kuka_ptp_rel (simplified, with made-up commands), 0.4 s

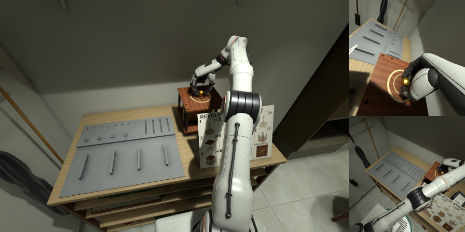R joints 25 49 39 -2 116 -130, 725 -165 1079, 0 -1 -100, 36 93 -1, 28, tips 21 42 177, 34 91 178, 9 92 178, -14 57 94, -30 56 84. Torso joints 495. Base. Camera 24 139 1568, 72 -14 -67, -19 -98 0

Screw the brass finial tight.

PTP_REL {A1 -0.12, A2 0.19, A3 -0.58, A4 -0.17, A5 0.36, A6 0.13}
GRIP(7.7)
SET_thumb({thumb_x 0.6, thumb_y 9.9, thumb_z -2.6})
SET_index({index_x -0.7, index_y -4.7, index_z -1.6})
SET_middle({middle_x -1.1, middle_y -2.7, middle_z -1.2})
SET_ring({ring_x 0.1, ring_y 0.6, ring_z -2.6})
SET_little({little_x 0.5, little_y 0.1, little_z -1.5})
